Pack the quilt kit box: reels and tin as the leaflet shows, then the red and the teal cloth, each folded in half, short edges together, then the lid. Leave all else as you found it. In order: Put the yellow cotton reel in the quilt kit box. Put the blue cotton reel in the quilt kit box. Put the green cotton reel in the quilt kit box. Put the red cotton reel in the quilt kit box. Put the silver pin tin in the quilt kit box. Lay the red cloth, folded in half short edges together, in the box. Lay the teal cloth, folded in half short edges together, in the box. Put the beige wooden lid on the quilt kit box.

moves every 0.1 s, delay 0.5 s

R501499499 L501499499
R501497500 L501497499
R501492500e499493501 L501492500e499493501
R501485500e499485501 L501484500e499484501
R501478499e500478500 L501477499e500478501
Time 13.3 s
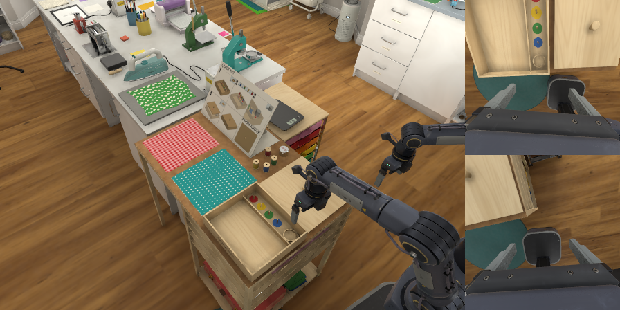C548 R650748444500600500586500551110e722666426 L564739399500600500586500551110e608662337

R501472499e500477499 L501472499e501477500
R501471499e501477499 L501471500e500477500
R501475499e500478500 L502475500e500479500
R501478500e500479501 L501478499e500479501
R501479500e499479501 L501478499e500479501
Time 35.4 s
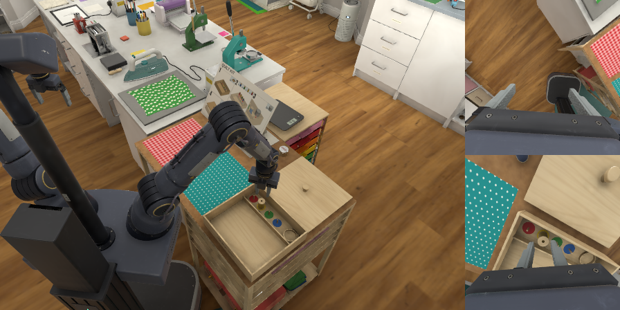C548 R530764444501600500595499468038e500644407 L319709509500600500599500488110e317631430

R510508553501505500500
R509515550500504500500
R507523536500503500500
R505527522500503500500
R503519509
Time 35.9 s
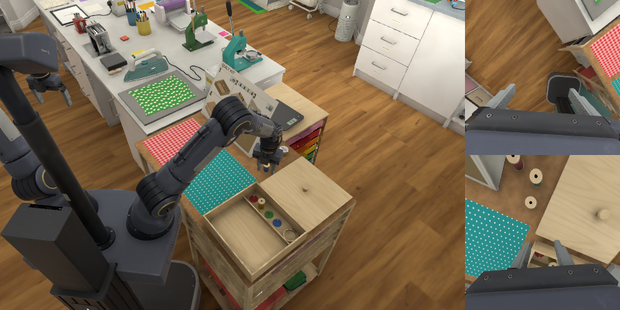C548 R535763472500600500592500460048e503652421 L319709509500600500599500488110e317631429

hold
hold
hold
hold
hold
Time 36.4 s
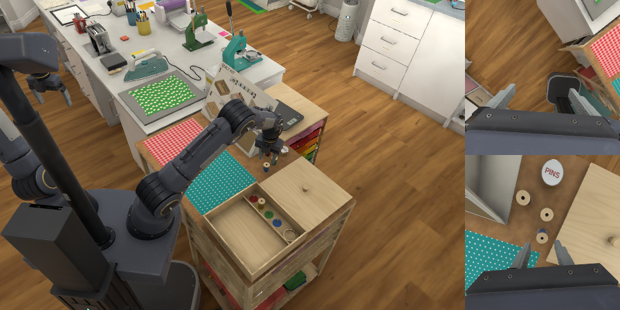C548 R537772489500600499589500454048e506665434 L319709509500600500599500488110e317631429

hold
R501501498
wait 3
R501509498
R501516498
R501522498
R501522499
R501522499e502516510
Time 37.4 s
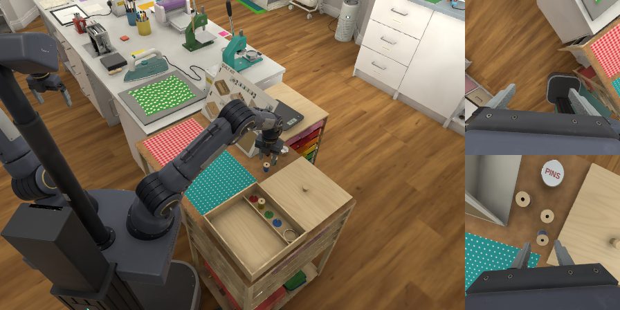C548 R537772488500600500589500454048e506665434 L319709509500600500599500488110e317631429

R501519499
R501512498
R501505499
hold
R501501499501500500460
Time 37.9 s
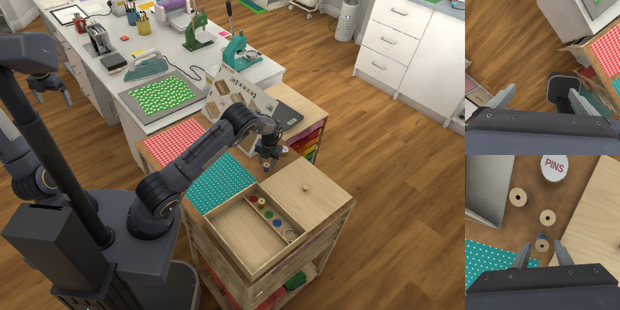C548 R537781488500600500589500455048e508671436 L319709509500600500599500488110e317631429

R501501499501500500460
R501501499500500500460
R500501499500500500460
R500501499500500500470
R501501498
R501499498
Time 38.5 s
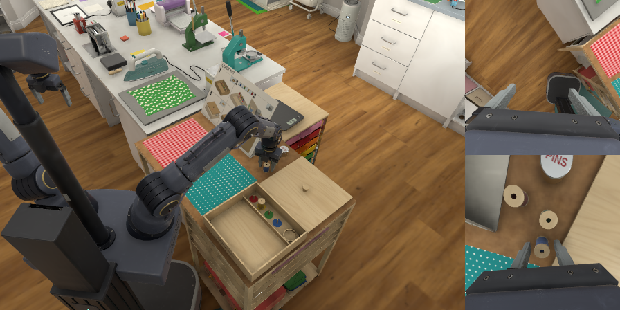C548 R538784488500600500589500454048e509673436 L319709509500600500599500488110e317631429

R501487498
R501473498
R501459494
R502454486
R503461471
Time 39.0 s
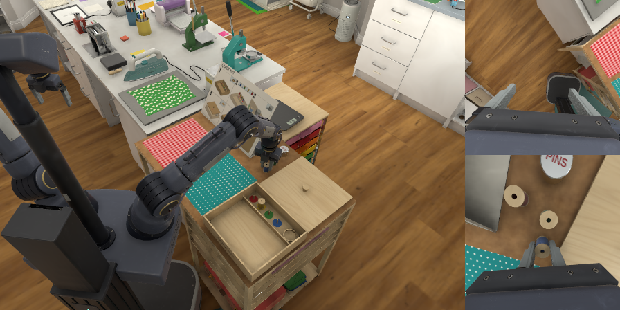C548 R537784488500600500589500454028e509672436 L319709509500600500599500488110e317631429

R505475457
R506489447
R507498444
R507502442
R506502443
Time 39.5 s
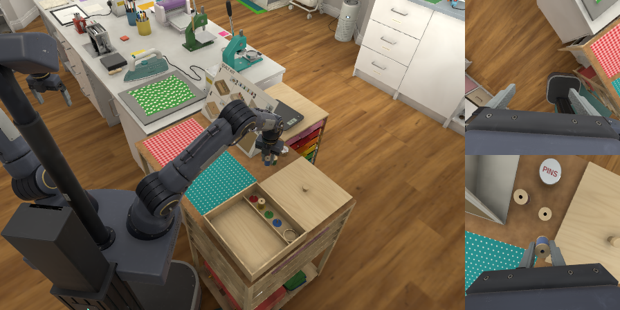C548 R538766485501600500589500454028e505659428 L319709509500600500599500488110e317631429

R506501444
R506501444
R507502443
R507504444
R507512447
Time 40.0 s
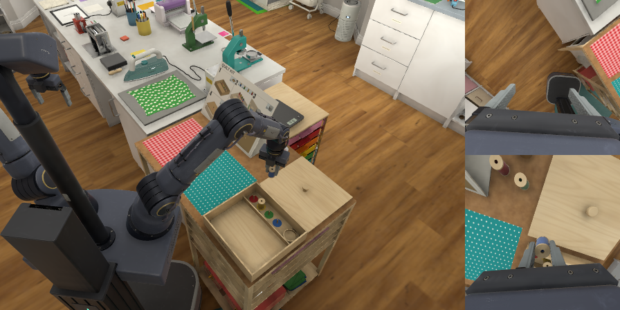C548 R540762458500600500589500454028e503649412 L319709509500600500599500488110e317631429

R505523453
R504532470
R502534485
R502523495
hold
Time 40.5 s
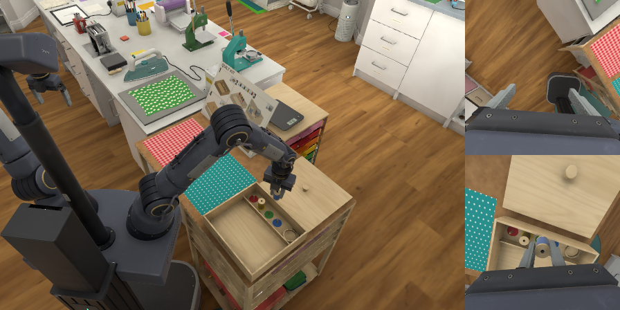C548 R543762430500600500589500454028e502645400 L319709509500600500599500488110e317631430

R501501499
hold
hold
hold
R501502499
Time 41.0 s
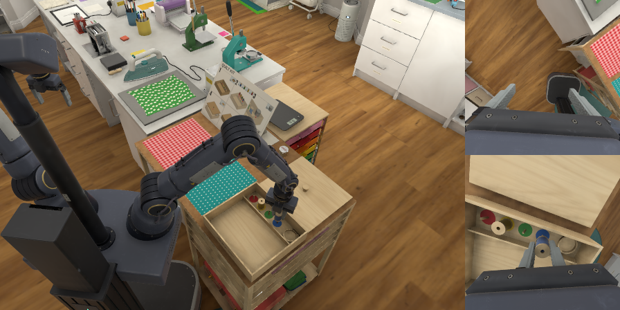C548 R544775419500600500589500455028e508651399 L319709509500600500599500488110e317631430

R501504499
R501506499
R502507498
R502508498
R501508498
R501507499
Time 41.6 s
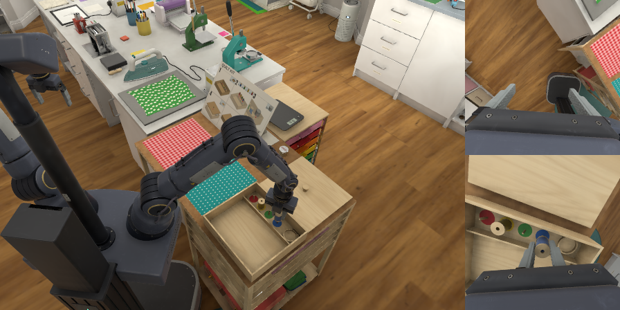C548 R544775419500600500589500454028e508651399 L319709509500600500599500488110e317631430

R501507499
R501508499
R501508499
R501507499
R502507499
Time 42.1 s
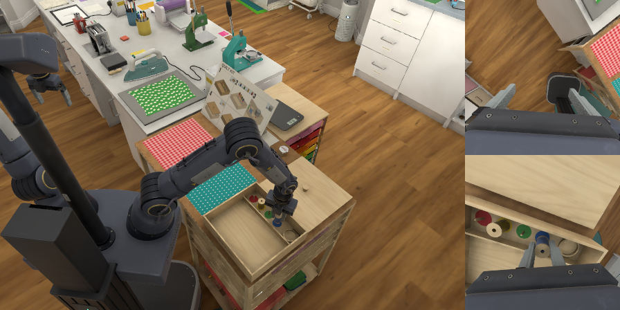C548 R544778419500600500589500454028e510654400 L319709509500600500599500488110e317631430

R501508498
R501508498
R501507498
hold
R501501499 L501501498
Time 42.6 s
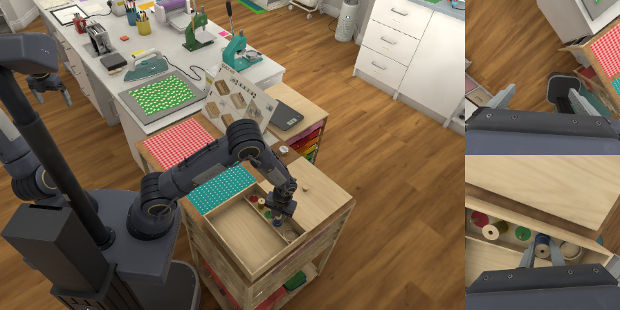C548 R544781419500600500589500454028e511656400 L319709509500600500599500488110e317631430

hold
hold
hold
hold
hold
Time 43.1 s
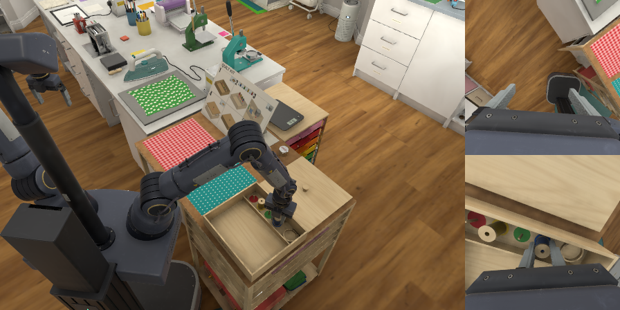C548 R544783419500600500589500454028e512657400 L319709509500600500599500488110e317631430

R502502499500500500514
R502502499500500500505
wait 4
R501498498
R501487498
R501473500
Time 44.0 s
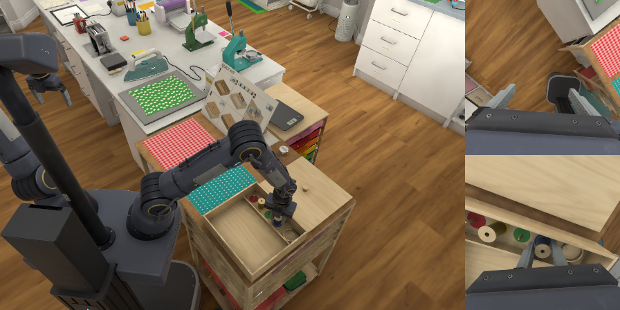C548 R544783419500600500589500454033e512657401 L319709509500600500599500488110e317631430

R501462504500501500500
R502457511500503501515
R503469526500505501500
R504481541500505501500
R503494550500506500500
R503499552500506500500
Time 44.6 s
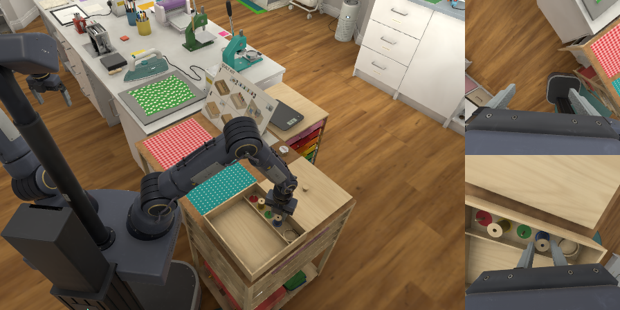C548 R544772420501600500589499454033e506650399 L319709509500600500599500488110e317631430

R503501552501506500500
R503501552501506500500
R503501551500506500500
R503501552500506500500
R503501551501506500500
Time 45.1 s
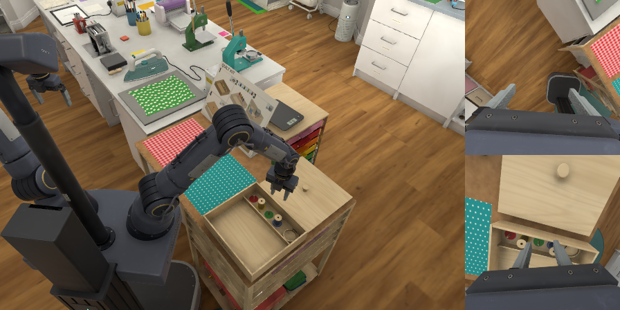C548 R545763440500600500584500446048e503648407 L319709509500600500599500488110e317631430

R503501552501506500500
R503502552500506500500
R502504551500506500500
R502510551501506500500
R503516545501506500500
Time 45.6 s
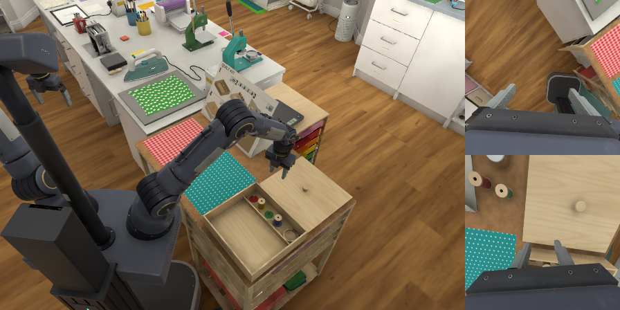C548 R546762467500600500578500437048e505655422 L319709509500600500599500488110e317631429

R503524533500504500500
R502525518500503500500
R501517507
hold
hold
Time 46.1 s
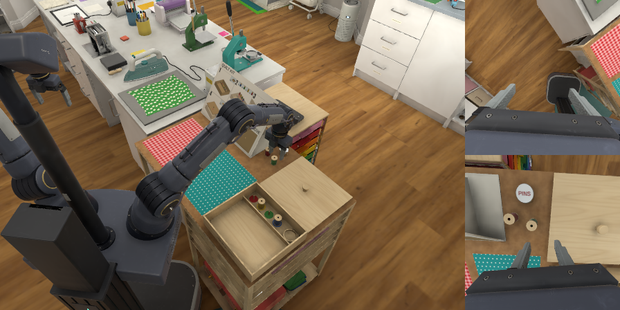C548 R547765494500600500570500429048e505669438 L319709509500600500599500488110e317631429

hold
R501509498
R501517498
R501522498
R501522499
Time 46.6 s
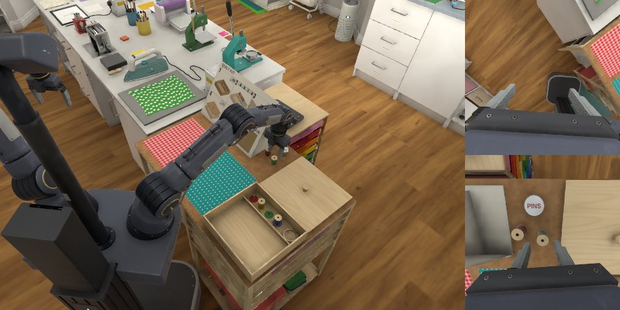C548 R547772499500600500568500427048e506676443 L319709509500600500599500488110e317631429

R500522498
R500519498
R501512498
hold
hold
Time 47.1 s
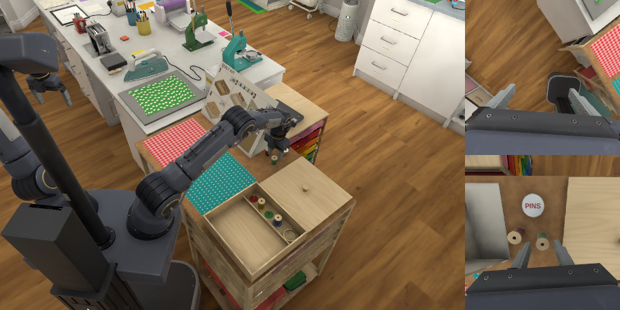C548 R547779499500600500568500427048e507680444 L319709509500600500599500488110e317631429

R500501499500500500460
R500502499500500500460
R501502499500500500460
R501501498501500500460
hold
hold
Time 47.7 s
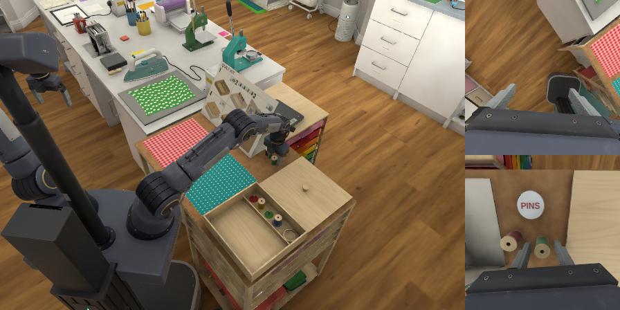C548 R547784499500600500568500427048e507683445 L319709509500600500599500488110e317631429

R500499499
R501487499e496496503
R501472498
R500458492
R498453485
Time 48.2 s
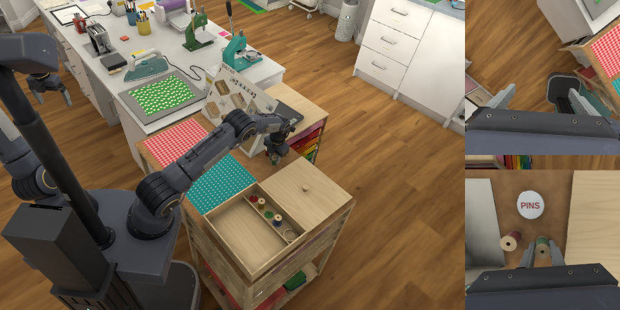C548 R547784499500600501568500427027e507683445 L319709509500600500599500488110e317631429

R496462470
R495476456
R494490446
R493497443
R492501442499500501500
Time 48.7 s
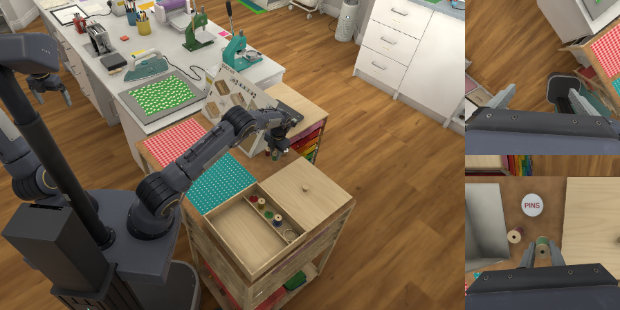C548 R547771497501600501568500427027e506671439 L319709509500600500599500488110e317631429

R492502443
R493502444
R493501443
R493501443
R493503444
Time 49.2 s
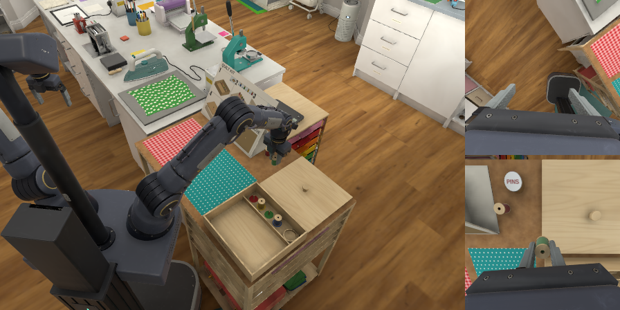C548 R543762474501600501568500427027e503654423 L319709509500600500599500488110e317631429

R493513446
R494523453
R497532469
R499533485
R500523495
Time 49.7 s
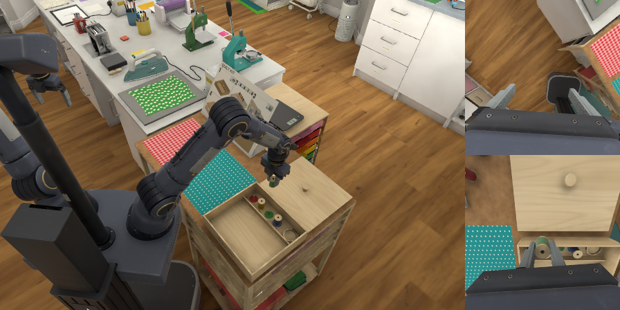C548 R539762445500600500568500427027e499645409 L319709509500600500599500488110e317631429

hold
hold
hold
R502502499
R502504499
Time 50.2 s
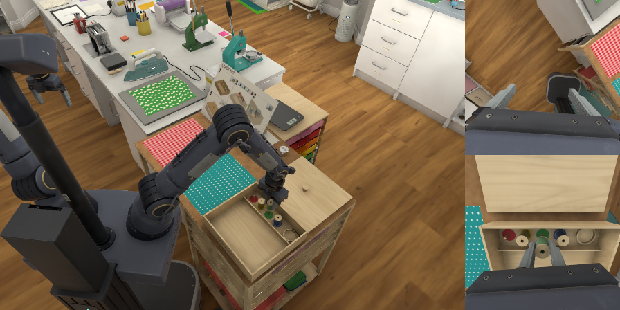C548 R537774429500600500568500427027e505649407 L319709509500600500599500488110e317631430

R501506499
R501507499
R501507499
R501507498
R501507498
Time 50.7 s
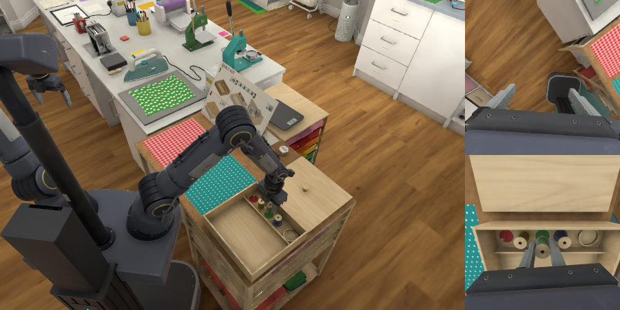C548 R537775429500600500568500427027e505650407 L319709509500600500599500488110e317631429

R501508498
R501508499
R502508499
R502507499
R501507499
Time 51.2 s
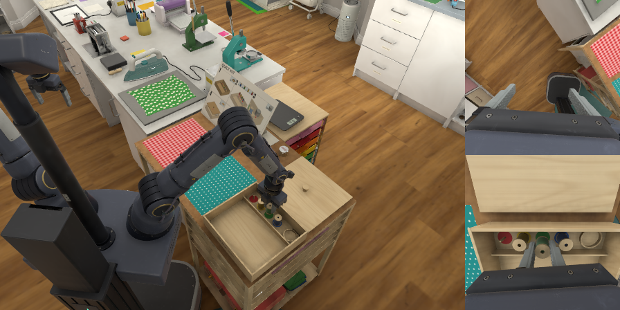C548 R537777429500600500568500427027e506651407 L319709509500600500599500488110e317631429

R501507499
R501508498
R501508498
hold
R501503499
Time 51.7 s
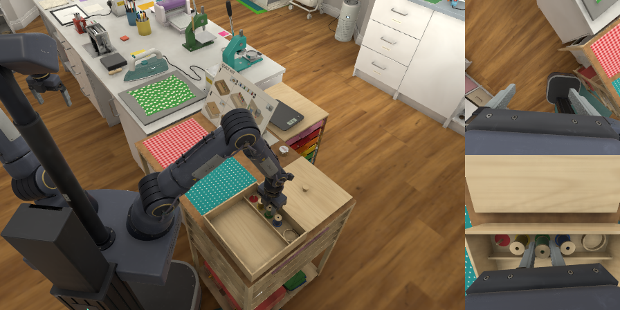C548 R537781429500600500568500427027e508654408 L319709509500600500599500488110e317631429

R501501499 L501501498
hold
hold
hold
hold
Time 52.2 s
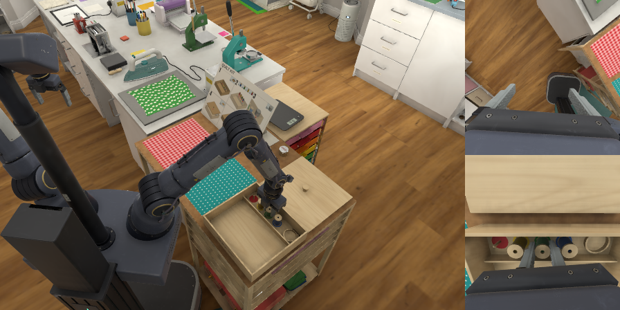C548 R537783429500600500568500427027e509655409 L319709509500600500599500488110e317631429

hold
R502502498500500500514
R502502499500500500505
hold
R501501499
R501495498
R501482498
R501469500501498500500
R501462503502495500500
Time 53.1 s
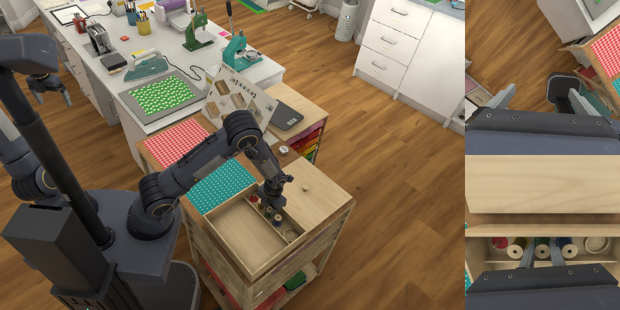C548 R537783429500600500568500427041e509655409 L319709509500600500599500488110e317631429

R502465509503490501516
R504473519505485500500
R506483528506482500500
R506493534506482500500
R506500537506482500500
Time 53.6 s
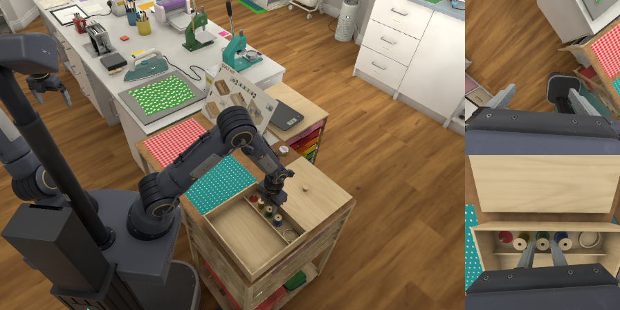C548 R537771430501600501571500429032e503647405 L319709509500600500599500488110e317631429

R506502539507481500500
R505502538507481500500
R505501537506482499500
R505501536506482499500
R505502538507481500500
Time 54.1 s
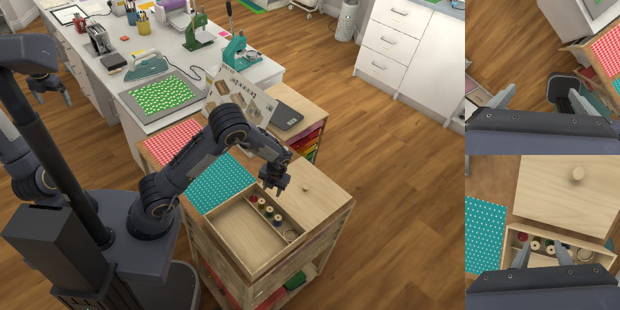C548 R538763444499599510588506453048e501646404 L319709509500600500599500488110e317631429

R506502536507482500500
R505502536506482499500
R505501536506482499500
R505501537506482500500
R505502536507482500500
